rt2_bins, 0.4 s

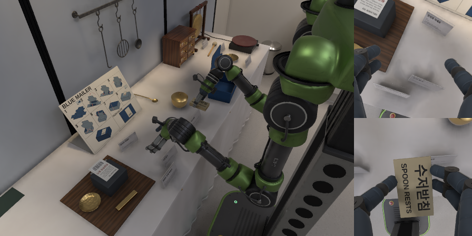R 476 -141 219, 37 0 -93, -1 -100 0, 46, tips 0 -31 144, 12 32 146, -12 32 146. L 533 181 216, 62 8 -78, 24 -97 9, 93, tips 0 56 146, 12 -54 147, -12 -55 147. Base. Camera 108 787 1006, 34 -66 -67, -88 -47 1

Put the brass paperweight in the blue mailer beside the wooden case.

0 128 128 128 128 128 128 193 128 128 128 128 128 128 128 128 128 130 159 116 112 153 173 138 128 117 128 128 139 128 128 140 128 128 128 128
